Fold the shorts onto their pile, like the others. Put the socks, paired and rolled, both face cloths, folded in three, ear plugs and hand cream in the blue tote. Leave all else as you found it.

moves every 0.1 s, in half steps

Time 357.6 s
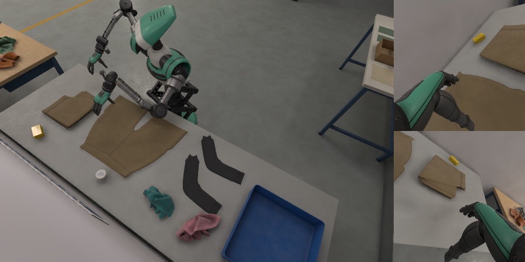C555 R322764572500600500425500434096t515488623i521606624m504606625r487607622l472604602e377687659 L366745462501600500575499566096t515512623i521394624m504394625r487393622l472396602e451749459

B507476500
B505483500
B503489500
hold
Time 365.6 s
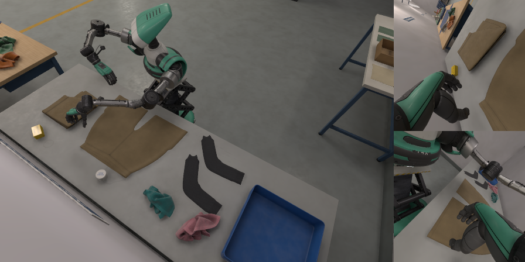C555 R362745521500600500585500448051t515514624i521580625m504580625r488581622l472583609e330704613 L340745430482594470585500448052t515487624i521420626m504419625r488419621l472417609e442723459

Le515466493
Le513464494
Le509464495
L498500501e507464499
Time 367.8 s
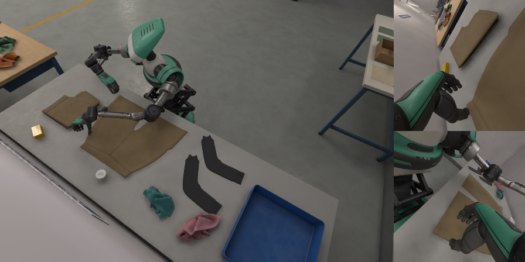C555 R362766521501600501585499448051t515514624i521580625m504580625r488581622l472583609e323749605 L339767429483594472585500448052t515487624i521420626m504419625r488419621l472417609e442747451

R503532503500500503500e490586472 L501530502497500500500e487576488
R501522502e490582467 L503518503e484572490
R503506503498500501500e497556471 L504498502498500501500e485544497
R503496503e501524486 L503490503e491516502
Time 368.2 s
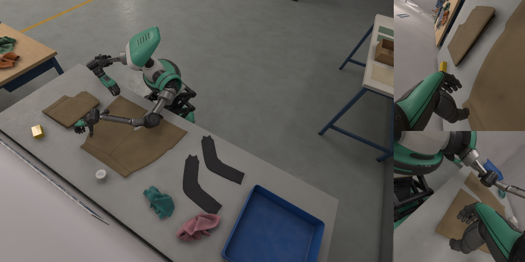C555 R362771521501600500585500448051t515514624i521580625m504580625r488581622l472583609e321765599 L340771429483594471585500448052t515487624i521420626m504419625r488419621l472417609e439762449

L503490503
hold
hold
hold
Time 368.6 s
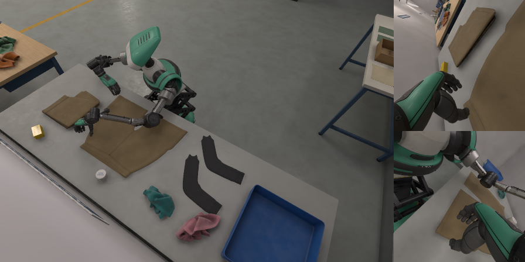C555 R362770521500600500585500448051t515514624i521580625m504580625r488581622l472583609e322765599 L340770430482594471585500448052t515487624i521420626m504419625r488419621l472417609e439761450

Re495478512
Re492452528
Re493440532
Re497440531
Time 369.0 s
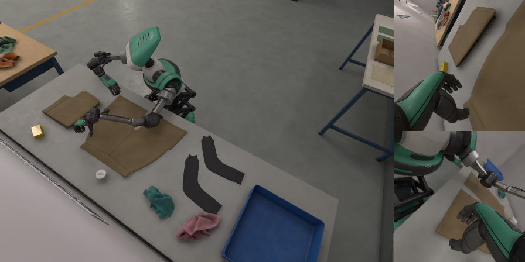C555 R362770521500600500585500448051t515514624i521580625m504580625r488581622l472583609e320757603 L340770429482594471585500448052t515487624i521420626m504419625r488419621l472417609e439761450

Re499444527
R502500499e501446526
R503500500e504448520
Re507444520
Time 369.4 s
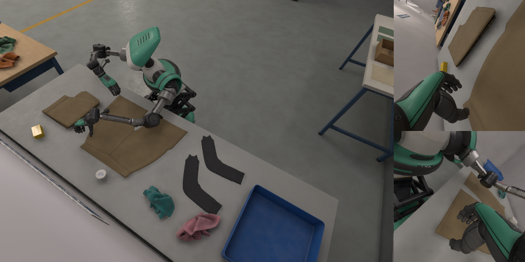C555 R362770521500600500585500448051t515514624i521580625m504580625r488581622l472583609e321745608 L340770429482594471585500448052t515487624i521420626m504419625r488419621l472417609e439761450

Re508446519
Re509454514
Re510452512
Re509462508
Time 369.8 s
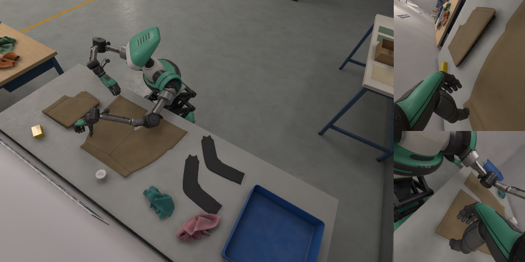C555 R362770521500600500585500448051t515514624i521580625m504580625r488581622l472583609e323734611 L340770429482594471585500448052t515487624i521420626m504419625r488419621l472417609e439761450

hold
hold
hold
hold
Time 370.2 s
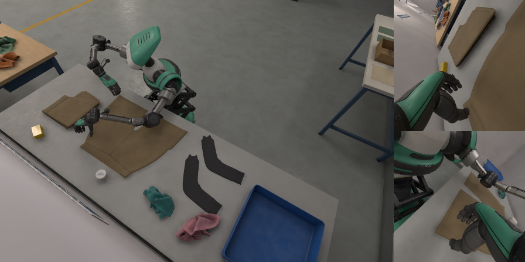C555 R362770521500600500585500448051t515514624i521580625m504580625r488581622l472583609e323732612 L340770429482594471585500448052t515487624i521420626m504419625r488419621l472417609e439761450

hold
Le506492495
Re501494502 L500498503e517476489
Le522464486
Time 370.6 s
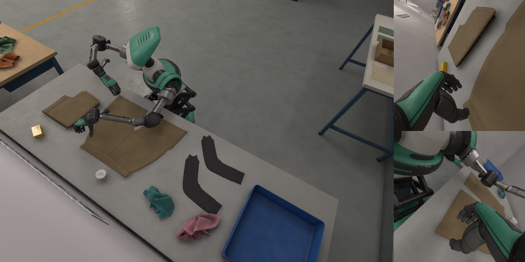C555 R362770521500600500585500448051t515514624i521580625m504580625r488581622l472583609e323732612 L340770430482594471585500448052t515487624i521420626m504419625r488419621l472417609e440759449

Le524458488
Le522456489
Le520456493
L500500500e517456496
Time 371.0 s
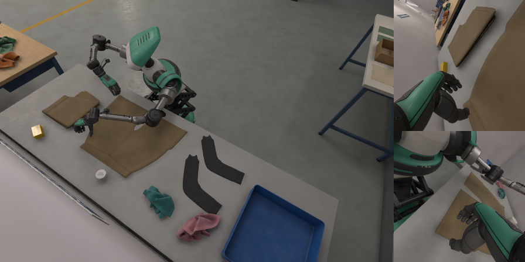C555 R362770521500600500585500448051t515514624i521580625m504580625r488581622l472583609e323732612 L340770430483594471585499448052t515487624i521420626m504419625r488419621l472417609e445749446

Le517456499
Le513458500
L500500503e513454502
Le508458504
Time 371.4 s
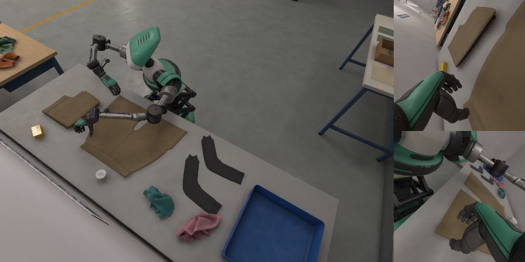C555 R362770521500600500585500448051t515514624i521580625m504580625r488581622l472583609e324732612 L340770430483594470585500448052t515487624i521420626m504419625r488419621l472417609e448739446

Le505456506
Le502466506
hold
hold
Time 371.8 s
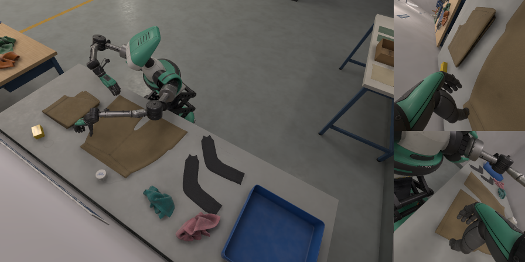C555 R362770521500600500585500448051t515514624i521580625m504580625r488581622l472583609e324732612 L340770430482594470585500448052t515487624i521420626m504419625r488419621l472417609e449733448

hold
R501506502 L495506491
R501514504 L487512482
R500520506 L482518476e477506507
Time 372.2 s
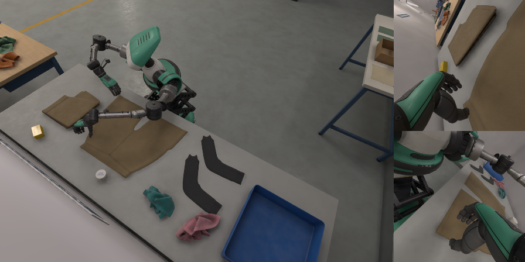C555 R362771522500600500585500448051t515514624i521580625m504580625r488581622l472583609e323732613 L339771428482594471586500448052t515487624i521420626m504419625r488419621l472417609e447734448

R500524506 L481522474
R501524507 L481524471
R502526506502500499500 L481526474501500502500
R501524504 L486524480
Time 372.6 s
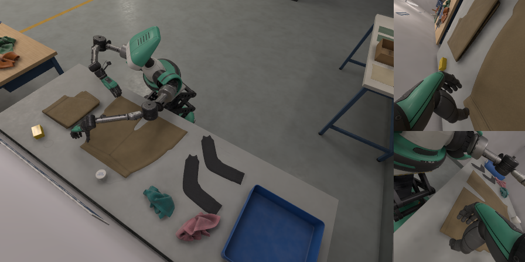C555 R363777523500600500585500448051t515514624i521580625m504580625r488581622l472583609e323735614 L334777422482594471585500448052t515487624i521420626m504419625r488419621l472417609e440737449

R500522503 L490522485
R500522503 L495520491
R501522502 L496520495
R502520499 L497520497
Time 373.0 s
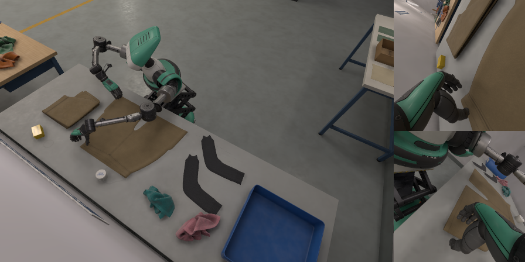C555 R363782523500600501585500448051t515514624i521580625m504580625r488581622l472583609e323737614 L333782420482594471585501448052t515487624i521420626m504419625r488419621l472417609e438740450

R500518500 L499518498
R500518500 L500518497
R500516500e500500503 L500516500
R500512500e500500503 L500512500
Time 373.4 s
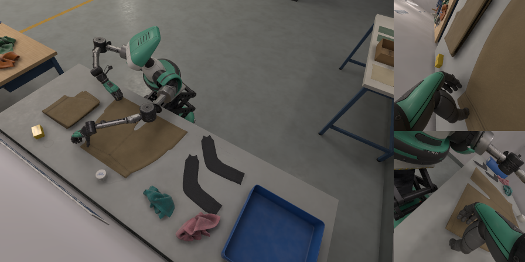C555 R362786523500600501585500448051t515514624i521580625m504580625r488581622l472583609e323738614 L332786419482594471585501448052t515487624i521420626m504419625r488419621l472417609e438742450

R500506500e500500503 L500508500
Re500498503
hold
hold
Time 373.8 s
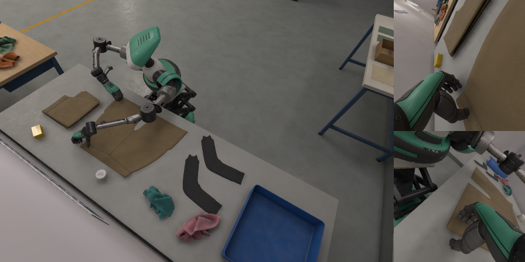C555 R362787523500600501585500448051t515514624i521580625m504580625r488581622l472583609e323737614 L332787419482594471585501448052t515487624i521420626m504419625r488419621l472417609e437742450

R500500500
hold
R501504502 L500502500
R500504500 L500506500
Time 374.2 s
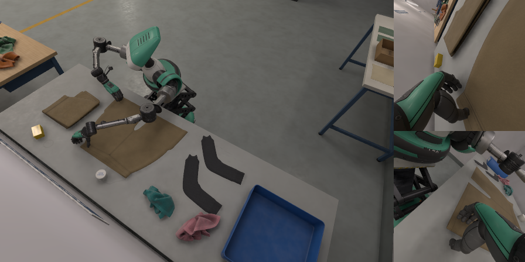C555 R363788523500600501585500448051t515514624i521580625m504580625r488581622l472583609e323738614 L332787419482594471585501448052t515487624i521420625m504419625r488419621l472417609e437742450

R500504500
hold
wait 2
R500502500
R500504500
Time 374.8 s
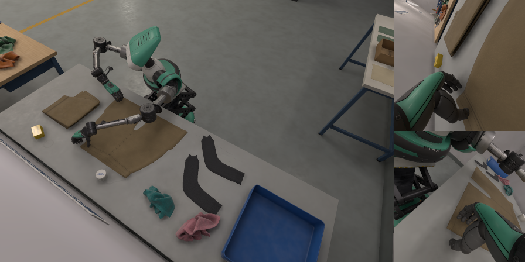C555 R363788523500600500585500448051t515514624i521580625m504580625r488581622l472583609e323738614 L332787419481594471585501448052t515487624i521420625m504419625r488419621l472417609e438743450

R500504500
R500504500500500500500m499501500
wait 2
Rt500502500i500499500m500500501r499495500l500495500 L502504499t500497500i500501500m500501500r500505500l500505500
R500502497t500508499i500496500m500498500r499494500l500494500 Lt501491500i500504500m500502500r500506500l500506500
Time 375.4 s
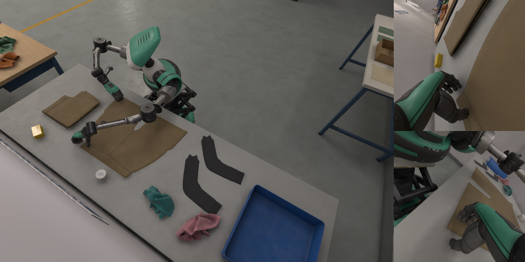C555 R363788523501600500585499448050t515515624i521579625m504580625r487578622l472580609e323738615 L333787419481594471585501448051t515486624i521420625m504420625r488421621l472420609e438743450

R502502496t500505500i500495500m500496500r500496500l500496500 L503504497t502480497i500510499m500505499
R503504497t500506500m500498500r500497500l500497500 Lt502478496i500513499m500506499r500503500l500503500
Rt501515498i500491499m500495500r500496500l500496500 L503504497t502473492i500516497m500510498r500505500l500504500
R502504499t500503500i500496500r500495500l500495500 L503504497t502475491i500517496m500511498r500507500l500506500
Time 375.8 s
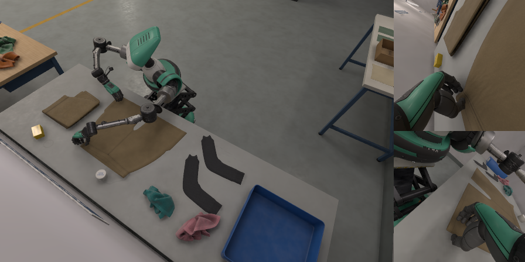C555 R363788523501600500585499448031t516527623i521573625m504574625r487573622l472575609e322738614 L333787419482594471585501448012t517459619i520435623m504429624r488427621l472426609e438743449

Rt499500500i500496500m500496500 Lt501484495m500510499r500507500l500507500
R503502497t499498501i500496500m500496500r500496500l501496500 L503500497t500495500i500507499r500507500l500507500
Rm500496501 L504500499t500500501i500505499m500504500r500506500l500506500
R502504499t500503500i500496500r500495500l500495500 L503500497t500502502i500506500r500506500l500506500
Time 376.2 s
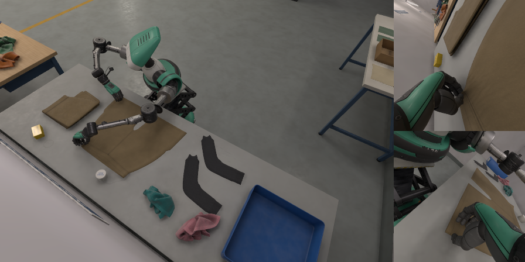C555 R364788522501600500585499448029t515526624i521569625m504570625r487568622l473570609e322738613 L334787418482594471585501448000t517453618i521439623m504437623r488436622l472434609e439743449

R502502499t500504500i500496500m500496500l500497500 L503502497t499503502i500505500m500502501r500505500l500505500
R503504500t500504500m500495500r500495500l500495500 L503502497t500500501i500506499m500502501
R502504499t500504500i500496500 L503502497t500496499i500507498m500503500r500503500l500503500e500492500
R502504499t500504500i500496500m500496500r500495500l500495500 L503502497t501493497i500508497m500504499r500503500l500503500
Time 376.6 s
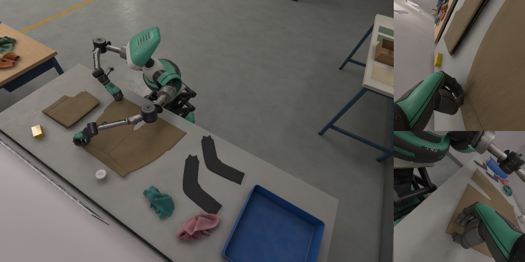C555 R365788522501600500585499448020t515530624i521565625m504565625r487563622l472565609e322738613 L334787418482594471585501448000t516455620i521441624m504440624r488441622l472439609e439742449

R502504499t500504500i500496500m500495500 L503502497t501489496i500511497m500505499
Ri500496500
R500504500t500502500m500498500 L502502499t501491497r500502500l500502500
Rt501515496i500493498m500496499r500498500l500498500 L502504499t501488495i499513496m500503499r500503500l500503500
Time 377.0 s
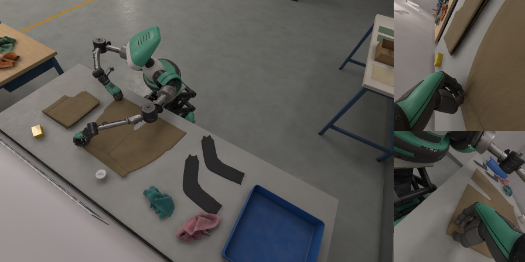C555 R365788522501600500585499448016t515531625i521562625m504562625r487560622l472562609e322738612 L335787418481594471585501448000t517454620i521441625m504443623r488444622l472442609e440742449

R500504500t503527489i500487495m500493497r500497500l500497500 Lm500503499
Rt504532485i499483494m501491497 L502504499t502484492i499515494m500504498
Rt504523488m501493497r500498500l500498500 Lt502480490i499517493m500505498r500501500l500501500
Rt504520490 Li499518492
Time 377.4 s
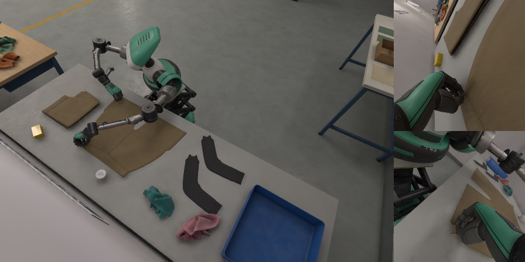C555 R365788522500600500585500448000t515548619i520559625m505557623r487557622l472559609e322738612 L335787418481594471585501448000t517453621i522441625m504446623r488446622l472444609e440742449

Rt504518491i500485494m500495498r500498500l500498500 Lt502479489i498518493m500505499r500501500l500501500
Ri500484494m500495498 Li498519493r500502500l500501500
Rt504518490m500494498r500498500l500498500 L502506499t502479489i498520492l500502500
Rt504519490i499483493 Lm500503499
R501504502r500498500l500499500 Lt503479489i498521492m500504499r500501500
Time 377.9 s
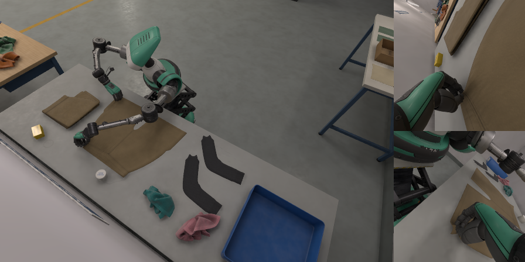C555 R365788522500600500585500448000t515548620i520559625m504555623r487554622l472556609e322738612 L335787418481594471585501448000t516452621i521440626m504448623r488448622l472446609e440742449

Rm500494498
R500504500 Lr500501500l501501500
Ri500482493l501499500 Lt504478488i500522491m501504498r500502500
R500504500t504520490 L500504497t504477488l500502500
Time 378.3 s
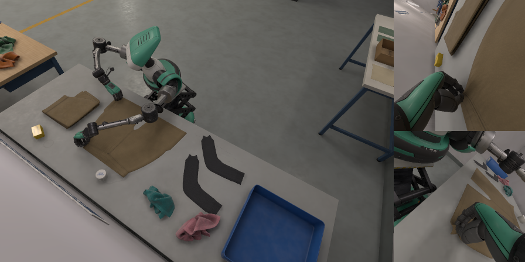C555 R365788522500600500585500448000t515548620i521558625m504555624r487553622l472555609e322738612 L335786418481594471585501448000t516451620i526444626m504449623r488449622l473447609e440742449

R500496500 L502502499
R502488499m500494498r500499500l500499500 L502500499i492515493m500504498
R504480499t504521488i499481492m500493497 L500486497t502492496i495506498r500501500
R506472500t504519489r500498500l500498500 L502480499
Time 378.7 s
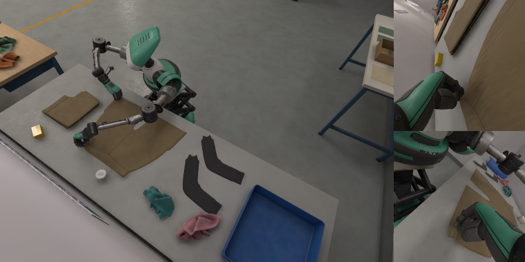C555 R365785521500600500585500448000t515554618i523554624m504552623r487552622l473554609e322737612 L335785417482594471585501448000t515439615i522452623m504450622r488451622l472448609e440741449

R504468499t504516491i498485494 L503480500t503492495i497509496
R506468498m501495498 L503482500i498512495m501504499l500501500
R507468496t500490506i498499501m500499502r500496500l500496500 L504482499r500501500
R509466495t500489506i498497501r500499500l500499500e502482493 L504480499t503492495i496509495
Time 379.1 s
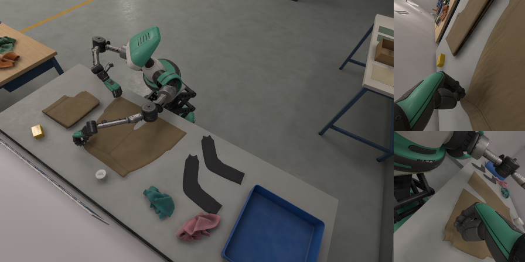C555 R367778521500600500585500448000t515552621i522556626m504552624r487549622l472551609e323735611 L336781417482594471585501448000t516439615i525455622m504451623r488451622l472449609e440740449

R510464494i498495500m500498501r500501500l500501500e502480487 L507476496i495507496m500504498
R512464493t502502499i498491497m501498499e504482489 L509476498t503491495l500501500
Rt501500500i499493497m500499499 L506486498t504492495i498509495
R502494499t501497501i500496498m500500499 Li498510495
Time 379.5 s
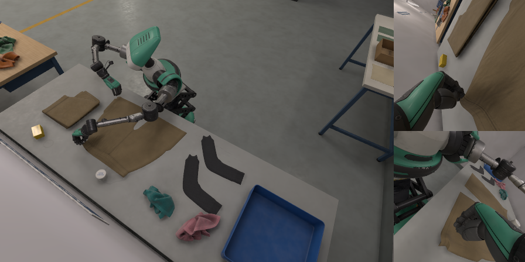C555 R368772519500600500585500448000t514550621i522555626m504551625r487551622l472553609e323731609 L337778416482594471585501448000t515438615i524456622m504451623r488452622l472450609e441738449

R500500500m499500500 Lt504492495
Li496505497m501504498
Rt500496501i499496499
Li496506497
